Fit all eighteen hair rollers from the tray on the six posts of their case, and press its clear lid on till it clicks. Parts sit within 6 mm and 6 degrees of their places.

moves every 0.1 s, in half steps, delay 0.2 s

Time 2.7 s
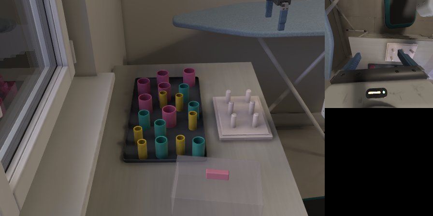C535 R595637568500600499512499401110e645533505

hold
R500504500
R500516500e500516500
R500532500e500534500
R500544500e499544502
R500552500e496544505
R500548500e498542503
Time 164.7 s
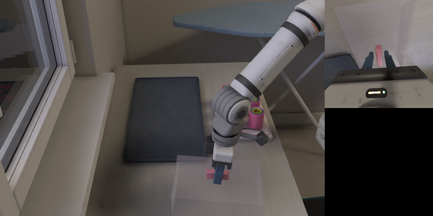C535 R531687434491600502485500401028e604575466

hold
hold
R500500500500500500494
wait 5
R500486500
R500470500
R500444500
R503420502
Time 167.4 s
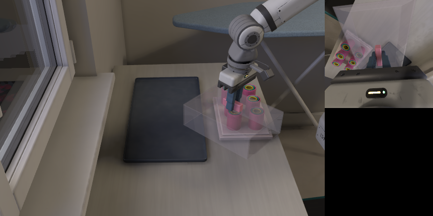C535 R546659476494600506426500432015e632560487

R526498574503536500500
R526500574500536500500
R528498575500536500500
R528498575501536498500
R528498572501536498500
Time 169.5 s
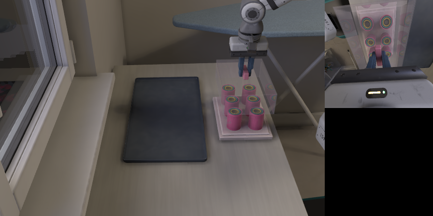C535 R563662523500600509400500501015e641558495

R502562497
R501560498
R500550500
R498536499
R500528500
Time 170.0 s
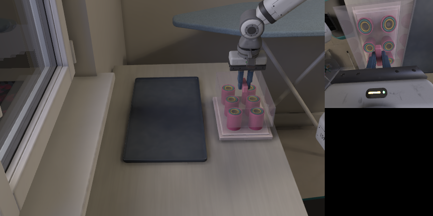C535 R564675522501600509400500501015e634559497

R500520500
R500520500
R501520498
R501526498
R501534498
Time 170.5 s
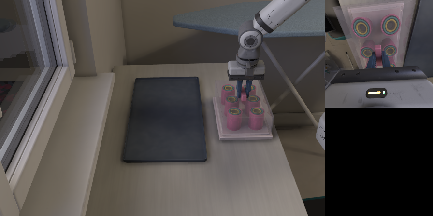C535 R563682522500600509400500501016e628561499

R501536498
R501538498
hold
hold
R501526498
R502512497
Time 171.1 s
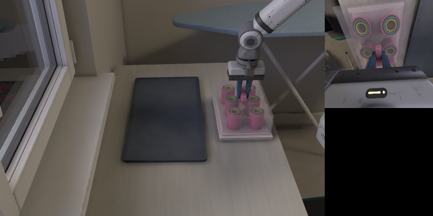C535 R563683523500600509400500501016e628561499

R502502497
R502492497
hold
R501490498
hold
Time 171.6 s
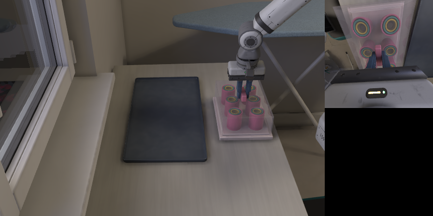C535 R564683522500600509400500501016e629561499

hold
hold
R500496500
R500500500500500500525
R500500500
hold
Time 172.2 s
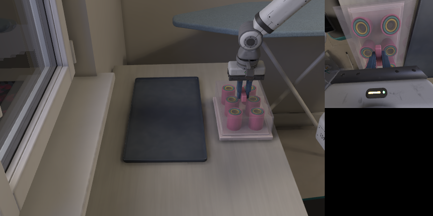C535 R563683522501600509400500501016e629561499

hold
hold
hold
R500498500
R500486500
R503470500
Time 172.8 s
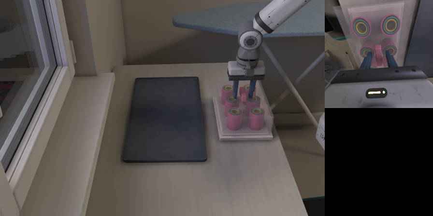C535 R563683522501600509400500501041e629561499

R504446498
R507426498
R527420491
R547426486
R555446482
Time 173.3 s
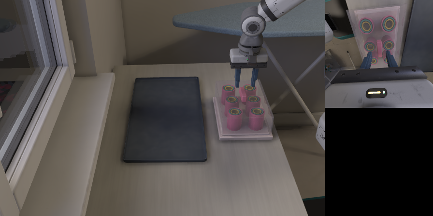C535 R565669522500600509400500501041e637559496

R551466484
R537480488
R522488492
R511496496
hold
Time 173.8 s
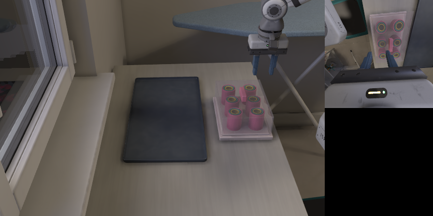C535 R577658518500600509400500501041e657557491

hold
hold
hold
hold
hold
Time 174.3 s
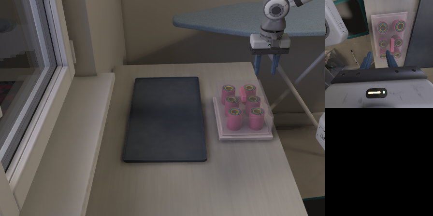C535 R578658518501600509400500501041e657557491

hold
hold
hold
hold
hold
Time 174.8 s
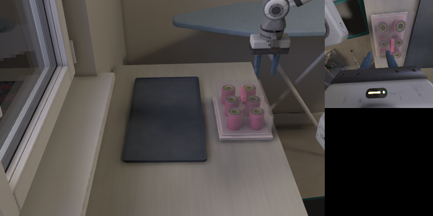C535 R578658518501600509400500501041e657557491

done
